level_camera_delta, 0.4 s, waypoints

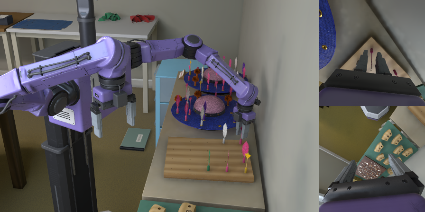R -121 526 912, 0 100 0, 79 0 61, 94. L 372 886 1466, 0 100 0, 49 0 -87, 26. Base. Camera 965, 0 45 89, 100 0 0

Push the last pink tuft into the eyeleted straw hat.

R499500500 L500514500500500500501 B500500500
